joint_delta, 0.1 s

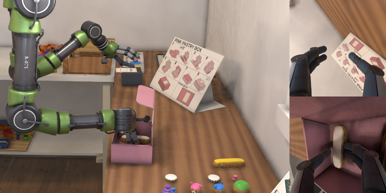R joints -1 -14 100 73 -61 82, 468 -63 895, 38 42 -83, -24 -82 -52, 32, tips 0 -25 146, 12 24 147, -12 24 147. L joints 12 -7 129 0 -82 -65, 561 241 1110, 81 -42 -41, 1 71 -70, 53, tips 0 36 145, 12 -35 147, -12 -35 147. Torso joints 737. Base. Camera -76 -1609 1690, 33 87 -36, 94 -34 3

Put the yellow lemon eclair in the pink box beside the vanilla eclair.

R482504502498517513501t500499500i500499500m500500500 L500500500500500500501t500500500i500500500m500500500 B500500500
